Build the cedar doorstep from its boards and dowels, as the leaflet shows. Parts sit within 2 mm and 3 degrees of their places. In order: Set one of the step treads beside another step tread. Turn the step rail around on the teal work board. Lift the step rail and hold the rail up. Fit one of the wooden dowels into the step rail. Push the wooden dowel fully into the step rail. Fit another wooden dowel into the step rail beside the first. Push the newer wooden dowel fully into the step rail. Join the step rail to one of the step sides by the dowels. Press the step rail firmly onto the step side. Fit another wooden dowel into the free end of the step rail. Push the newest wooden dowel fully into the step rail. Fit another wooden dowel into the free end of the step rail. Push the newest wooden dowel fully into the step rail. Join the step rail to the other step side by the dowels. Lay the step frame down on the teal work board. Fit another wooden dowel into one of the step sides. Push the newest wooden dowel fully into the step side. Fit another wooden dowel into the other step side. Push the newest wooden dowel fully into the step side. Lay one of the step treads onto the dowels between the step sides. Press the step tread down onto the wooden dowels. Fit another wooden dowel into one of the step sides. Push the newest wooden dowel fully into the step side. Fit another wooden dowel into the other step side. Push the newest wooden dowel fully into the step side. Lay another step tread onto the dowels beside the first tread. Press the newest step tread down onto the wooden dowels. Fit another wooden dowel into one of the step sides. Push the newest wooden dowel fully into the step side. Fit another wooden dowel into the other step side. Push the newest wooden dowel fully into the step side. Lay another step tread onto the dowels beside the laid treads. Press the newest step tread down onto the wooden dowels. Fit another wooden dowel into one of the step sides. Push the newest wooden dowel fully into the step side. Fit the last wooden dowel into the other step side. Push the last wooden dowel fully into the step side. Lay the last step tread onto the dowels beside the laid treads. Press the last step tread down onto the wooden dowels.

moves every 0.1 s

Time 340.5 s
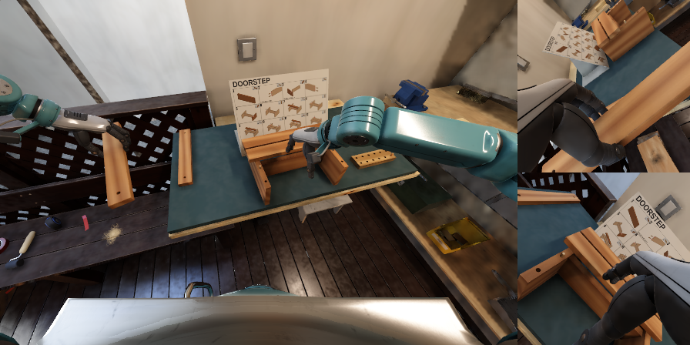C551 R531594337500600501458499591096t515488623i521602626m504606626e609550289 L390591345499600501413500450046t515484624i521423625m504423625e372545266 E500552

hold
hold
L500500501499500500500
L500499499
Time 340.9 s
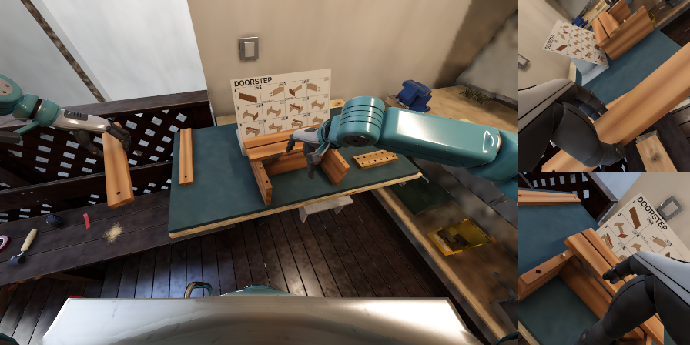C552 R531594337500600500458500591096t515488623i521602626m504606626e610550287 L390592345499600500413499450046t515484624i521423625m504423625e373544265 E500552

hold
hold
hold
hold
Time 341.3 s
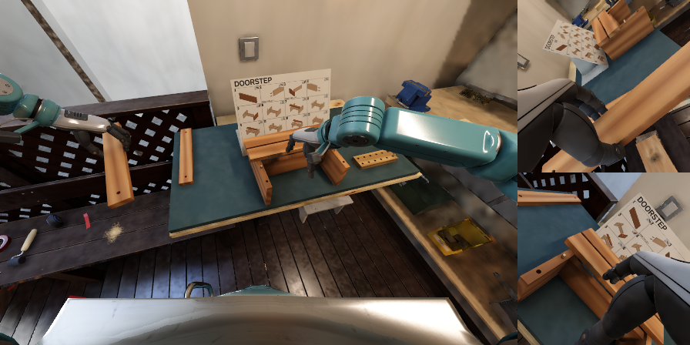C552 R531594337500600501458500591096t515488623i521602626m504606626e610550288 L390592345499600500413499450046t515484624i521423625m504423625e373545265 E500552

hold
hold
Le501507501
Le502513500
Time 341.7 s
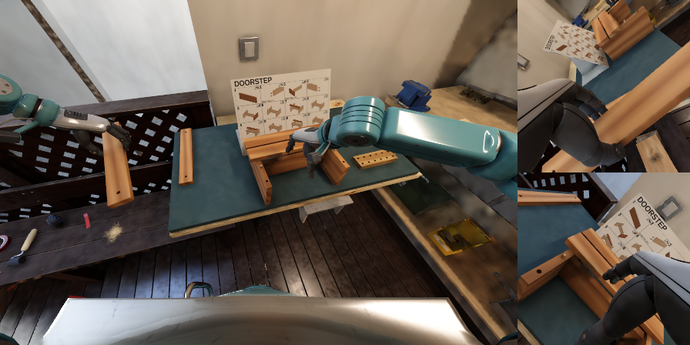C552 R531594337500600501458500591096t515488623i521602626m504606626e610549288 L390592345499600500413499450046t515484624i521423625m504423625e373545265 E500552

Le503515501
Le504515502
Le505515503
Le505514503
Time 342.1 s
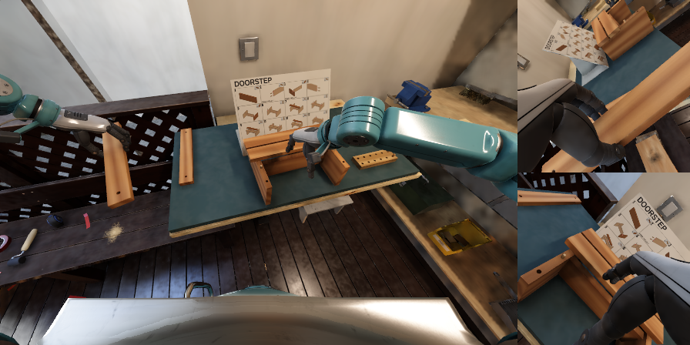C552 R531594337500600501458499591096t515488623i521602626m504606626e610550288 L390592345499600500413499450046t515484624i521423625m504423625e375552266 E500552

Le505514503
Le506515504
Le508516505
Le509515505
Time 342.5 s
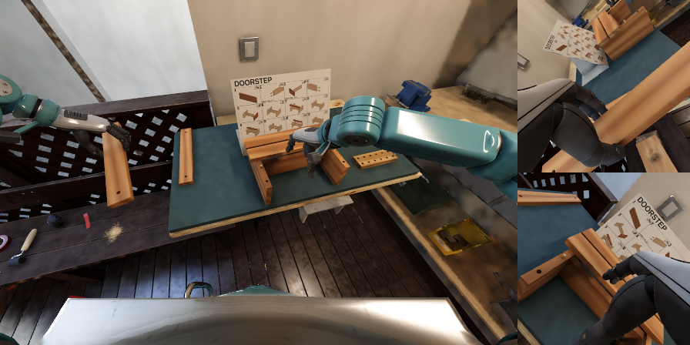C552 R531594337500600501458499591096t515488623i521602626m504606626e610550288 L390592345499600500413499450046t515484624i521423625m504423625e377559268 E500552

hold
hold
hold
R501490501498501502500t500508502i500499500m500496500 L509496501497497498500
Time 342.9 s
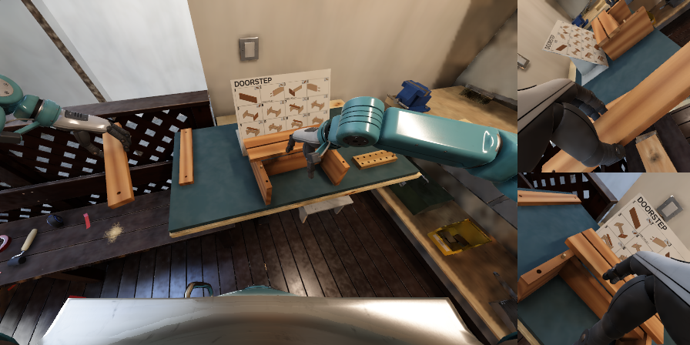C552 R531594337500600500458500591096t515488623i521601626m504606626e610550288 L390592345499600500414499450046t515484624i521423625m504423625e379561269 E500552

R502479503496503505500t500514502i500493500m500491500 L520491502495493495500
R504465506493505508500t500514501i500492500m500489500 L534487504491489491500
R505456507490506510500t500506500i500494499m500489500 L544483505489486487500
R506451508488507512500t500502499i500500499m500496500 L551481506487483485500
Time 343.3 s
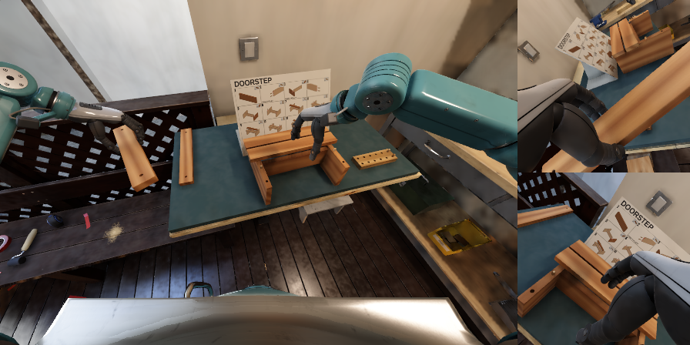C552 R532578339487598489465506593077t515502625i521592626m504594626e611544288 L406586346515598487424503435046t515484624i521423625m504423625e381562272 E500552

R506453509487508513500t500501500i500498500m500495500 L555479506485481484500
R508464512486509514500t500504500i500499500m500500499 L557479505485481484500
R509477515485510516500t500501500m500498500 L557480505485481484500
R511490517484510517500t500502500 L556482505485480484500
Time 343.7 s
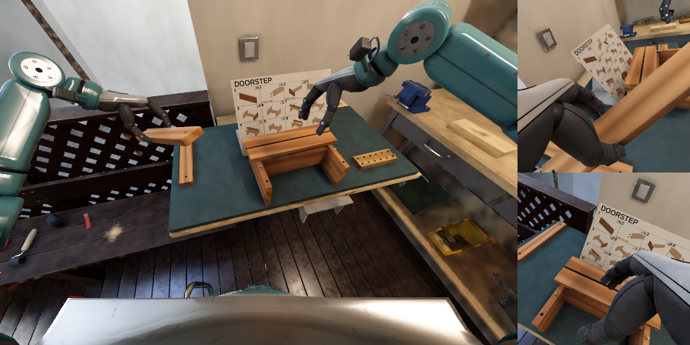C552 R534564344463588472475519595073t515504625i521591626m504592625e611540288 L432577348542587475446502416046t515484624i521423625m504423625e386565276 E500552

R512499518484511518500t500506500i500497500m500497500 L556483505484480483500
R513503518483511518500t500501500i500501500m500499500 L557485504484481483500
R513503518483511518500t500498500i500499500 L557487504485481484500
R512503518483512518500 L557488503485480484500
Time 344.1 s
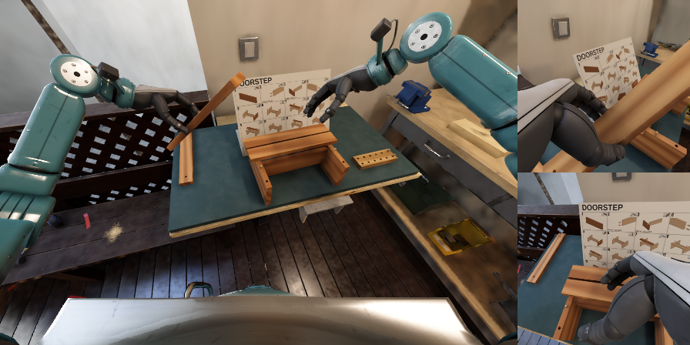C552 R539564351436566460482538591071t515505625i521591626m504590625e611545288 L457570350568568473471491405046t515484624i521423625m504423625e393570280 E500552

R512504518483512518500e498507501 L557489503485480483500
R512504518482511518500e495508503 L557491503485481483500
R512504517483511518500 L557493503485481484500
R511504516483512518500 L557497503485480484500
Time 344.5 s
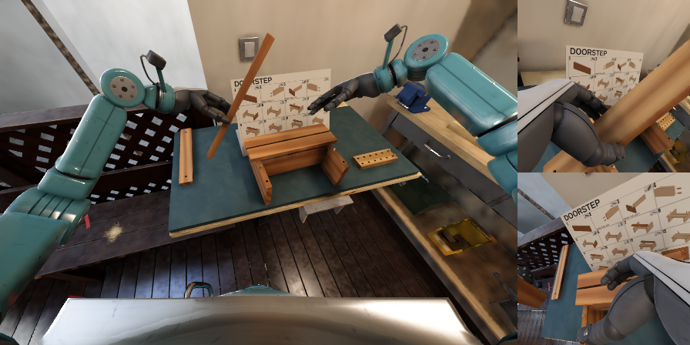C552 R543564358415534460484556581072t515503625i521590626m504590625e609549289 L483566351588544483495473404046t515484624i521423625m504423625e402576284 E500552

R511503516483512518500 L558500502485480484500
R509503514484510516500 L558505501485480483500
R507504512487508514500 L558508502485480483500
R506503509491506510500 L558511502484481484500
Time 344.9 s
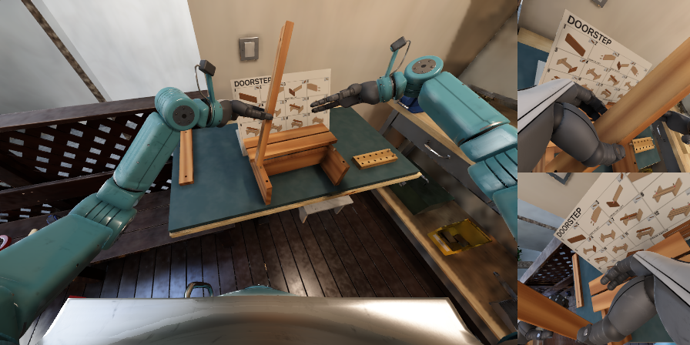C552 R546564364406508467481568571072t515503625i521590626m504590625e606554290 L505567353597523500511454412046t515484624i521423625m504423625e419585286 E500552

R504502506493505507500 L558511501485481484500e547513501
L554510501486482486500e537504503
L547509501488484488500e539504500
L534507501491488491500e536506496
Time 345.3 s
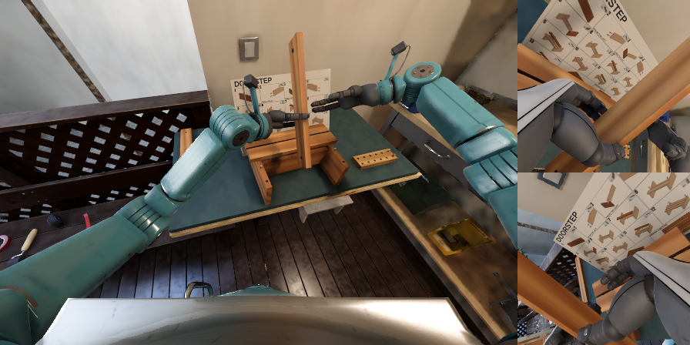C552 R547564366404500471479571568072t515503625i521590626m504590625e605555290 L529570354597504522520434427046t515484624i521423625m504423625e438589286 E500552

L523505500494492494500
L511502500497496497500
hold
hold
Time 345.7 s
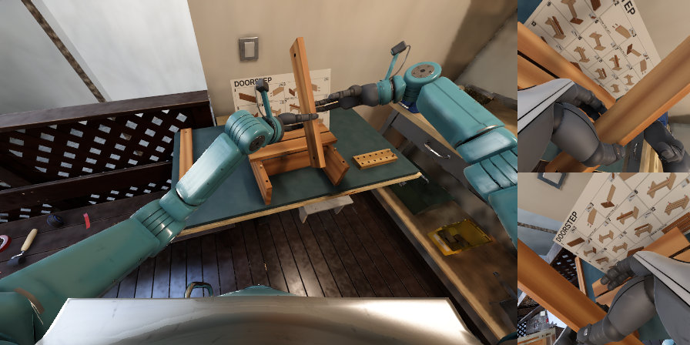C552 R547564366404500471480571568072t515503625i521590626m504590625e605555290 L535571354596500529521429433046t515484624i521423625m504423625e446591285 E500552

hold
L500500500
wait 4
R500499500
hold
hold
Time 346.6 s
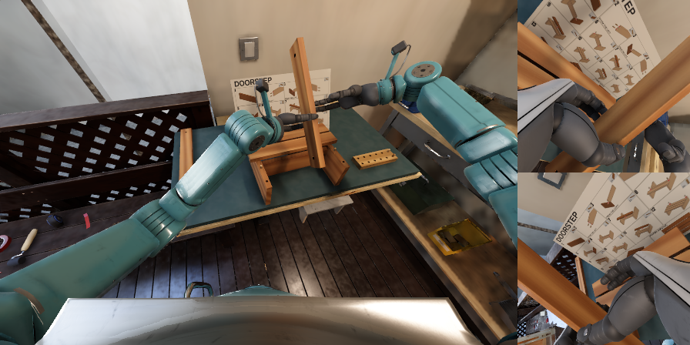C552 R547564366404500471480571568072t515503625i521590626m504590625e605555290 L535571354596500529521429432046t515484624i521423625m504423625e445591285 E500552

hold
R491500497i500501500
R483500495499499500500t500504500i500499500m500498500
R481500494t500501500
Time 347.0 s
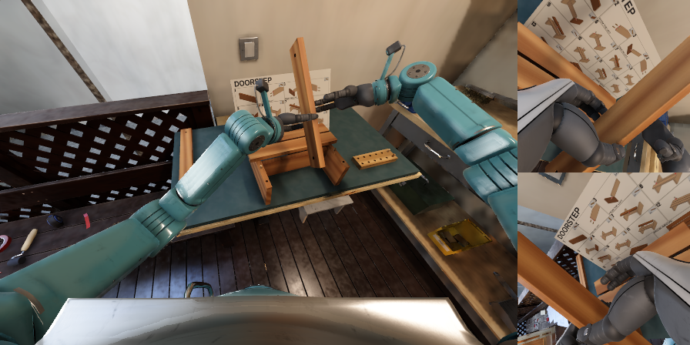C552 R543564364405500470479571567070t515505625i521590626m504590625e605556290 L535571354596500529521429432046t515484624i521423625m504423625e445591285 E500552

R481500494t500504500i500497500m500495500
R484500495t500503500i500497500
R488500496i500497500
R494500497i501500500
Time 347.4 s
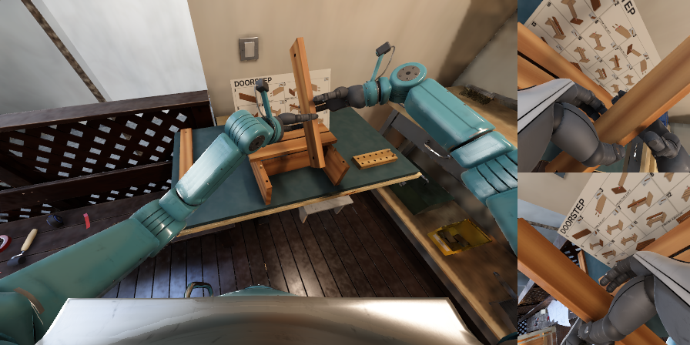C552 R536564362405500470479571567064t515508625i521587626m504586625e605557290 L535571354596500529521429432046t515484624i521423625m504423625e445591285 E500552

R498500499t500506500i500497500m500498500
Rt500499500i500501500m500499500
Rt500504500i500497500m500499500
Rt500501500i500499500m500497500
Rt500508500i500493500m500492500
Rt500511500i500489500m500488500
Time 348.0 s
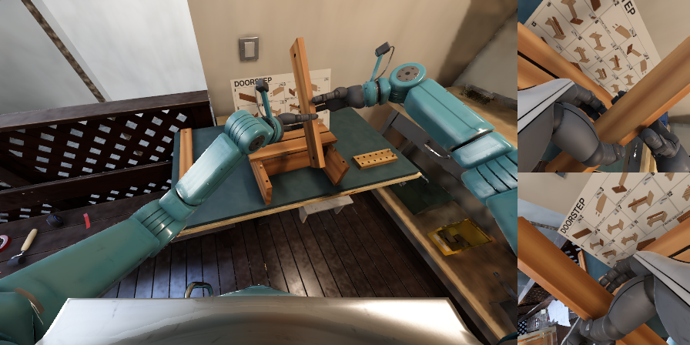C552 R536564362405500470479571567056t515512625i521584626m504582625e605557289 L535571354596500529521429432046t515484624i521423625m504423625e445591285 E500552

Rt500511500i500489500m500488500
Rt500498500i500488500m500500499
Rt501510498i500495499m500497498
Rt502522495i500490497m500494497
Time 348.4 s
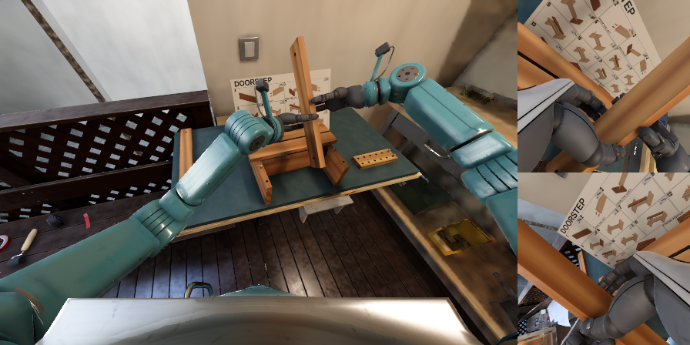C552 R536564362405500470479571567049t515513625i521576626m504578625e605557289 L535571354596500529521429432046t515484624i521423625m504423625e445591285 E500552

Rt503533492i499485496m500490498
Rt502530493i499483496
Ri499481496m500488498 L500500500
Rt502529493
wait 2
Lt501485498i500510499m500506499
Lt500499500i500501500m500501500
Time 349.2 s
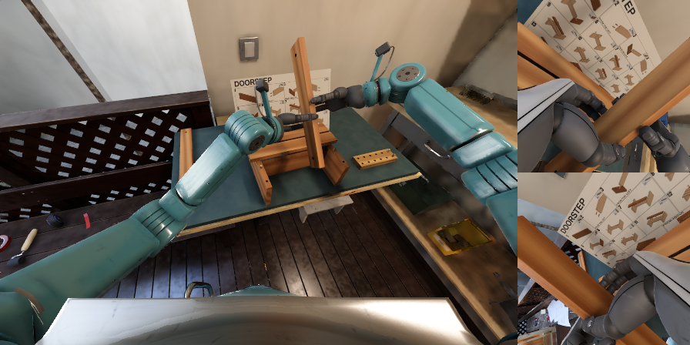C552 R536564362405500470479571567046t515516624i521577625m504578625e605557289 L535571354596500529521429432046t515484624i521423625m504423625e445591285 E500552

Lt500501500i500499500m500499500
Lt500501500i500498500m500498500
Lt500501500i500498500m500498500
L500500500t500502500i500498500m500497500
Lt500509500i500492500m500492500
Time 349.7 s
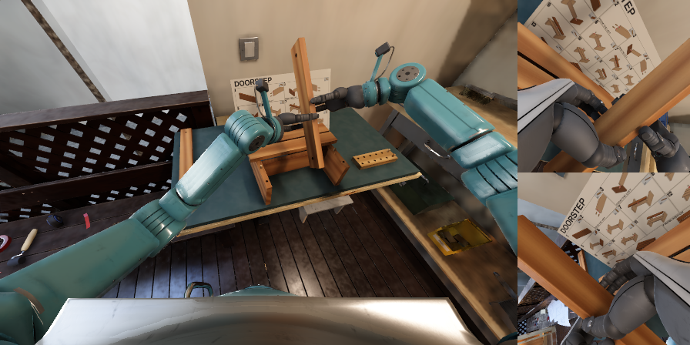C552 R536564362405500470479571567046t515516624i521577625m504578625e605557289 L535571354596500529521429432052t515487624i521420625m504420625e445591285 E500552

Lt500510500i500490500m500490500
Lt500507500i500492500m500493500
Li500497500
hold
hold
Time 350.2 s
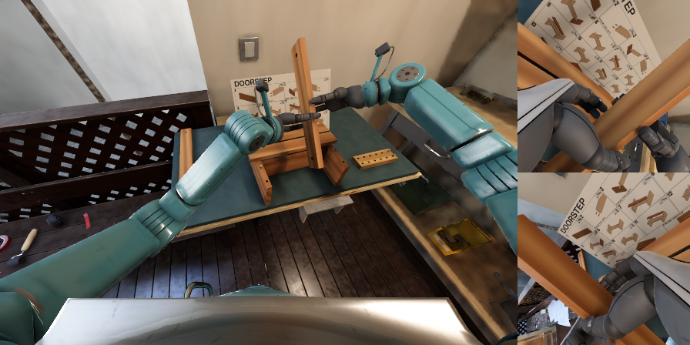C552 R536564362405500470479571567046t515516624i521577625m504578625e605557289 L535571354596500529521429432070t515496624i521411626m504411625e445591285 E500552

hold
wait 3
L494500498
L485500495
L474500492t500494500i500505500m500506500
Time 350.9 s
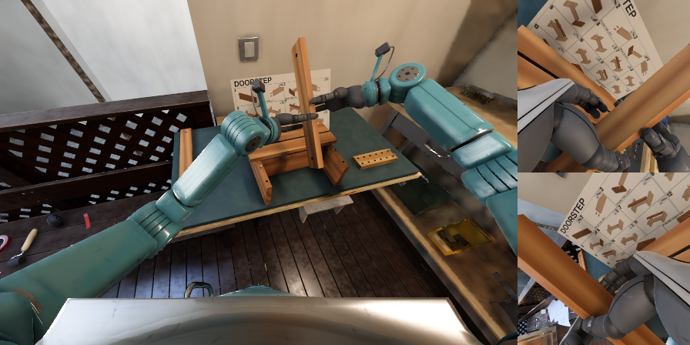C552 R536564362405500470479571567046t515516624i521577625m504578625e605557289 L533571354596500529521429432070t515496624i521411626m504411625e443592284 E500552

L464501490501502501500t500489500i500510500m500511500e466506493
R500499499501499499500 L462501489504505504500t500488500i500511500m500512500e459501495
R500498499504498497500 L466503491506508508500t500489500i500511500m500512500
R500496499507497493500 L469504492509512512500t500490500i500512500m500512500
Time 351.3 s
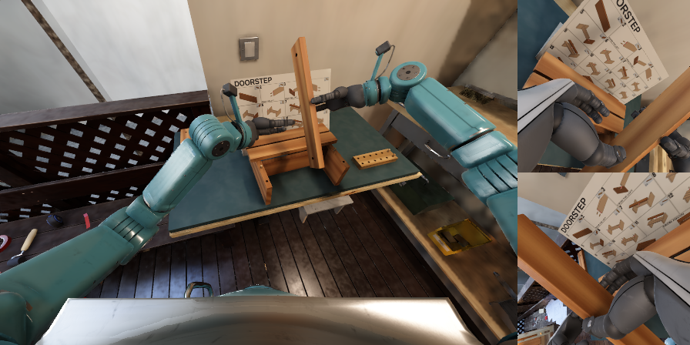C552 R536564362405503469479570568046t515516624i521577625m504578625e605557290 L517572349597505523521434428046t515484625i521422626m504423625e428593281 E500552

R499494498510496489500 L468504493512516515500t500491500i500512500m500511500
R498492496513495486500e505483501 L466505492513518517500t500490500i500506500m500505500
R498492495515495485500 L464505491513518517500t500497500i500505500m500504500
R499493495515494485500 L465505491513518517500t500496500
